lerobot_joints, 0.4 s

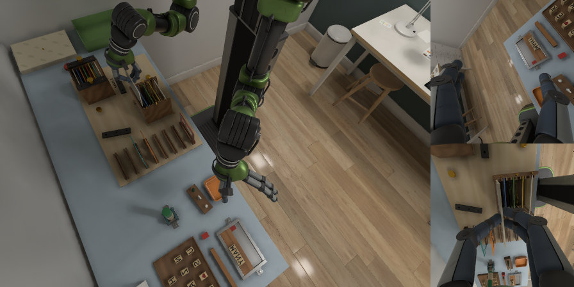R joints -30 -1 125 -21 -94 -158, 427 -70 251, -7 -7 -99, -100 2 7, 0, tips 0 -8 145, 12 7 146, -12 7 146. L joints 38 0 133 0 -110 91, 335 535 319, -18 68 -71, 67 -45 -59, 126, tips 0 75 145, 12 -74 147, -12 -74 147. Torso joints 751. Base. Camera 521 545 917, -30 -30 -91, -83 55 9
{"right_j1.pos": -30.0, "right_j2.pos": -0.9, "right_j3.pos": 125.1, "right_j4.pos": -20.8, "right_j5.pos": -93.6, "right_j6.pos": -157.5, "right_grip.pos": 0, "right_thumb_x.pos": 0.0, "right_thumb_y.pos": -7.9, "right_thumb_z.pos": 144.7, "right_index_x.pos": 11.5, "right_index_y.pos": 7.4, "right_index_z.pos": 146.4, "right_middle_x.pos": -11.5, "right_middle_y.pos": 7.5, "right_middle_z.pos": 146.4, "left_j1.pos": 38.2, "left_j2.pos": -0.3, "left_j3.pos": 132.8, "left_j4.pos": 0.0, "left_j5.pos": -110.5, "left_j6.pos": 90.8, "left_grip.pos": 100, "left_thumb_x.pos": 0.0, "left_thumb_y.pos": 75.2, "left_thumb_z.pos": 145.4, "left_index_x.pos": 11.5, "left_index_y.pos": -74.1, "left_index_z.pos": 146.5, "left_middle_x.pos": -11.5, "left_middle_y.pos": -74.1, "left_middle_z.pos": 146.5, "t1.pos": 751.2, "forward.pos": 0.0, "left.pos": 0.0, "turn_left.pos": 0.0}

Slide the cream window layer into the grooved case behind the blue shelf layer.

{"right_j1.pos": -30.0, "right_j2.pos": -2.8, "right_j3.pos": 125.0, "right_j4.pos": -21.1, "right_j5.pos": -92.1, "right_j6.pos": -157.2, "right_grip.pos": 0, "right_thumb_x.pos": 0.0, "right_thumb_y.pos": 1.9, "right_thumb_z.pos": 140.5, "right_index_x.pos": 11.5, "right_index_y.pos": 0.3, "right_index_z.pos": 143.2, "right_middle_x.pos": -11.5, "right_middle_y.pos": -0.5, "right_middle_z.pos": 142.4, "left_j1.pos": 38.2, "left_j2.pos": -0.4, "left_j3.pos": 132.8, "left_j4.pos": 0.0, "left_j5.pos": -110.4, "left_j6.pos": 90.8, "left_grip.pos": 100, "left_thumb_x.pos": 0.0, "left_thumb_y.pos": 75.2, "left_thumb_z.pos": 145.4, "left_index_x.pos": 11.5, "left_index_y.pos": -74.1, "left_index_z.pos": 146.5, "left_middle_x.pos": -11.5, "left_middle_y.pos": -74.1, "left_middle_z.pos": 146.5, "t1.pos": 751.2, "forward.pos": 0.0, "left.pos": -0.1, "turn_left.pos": 0.0}
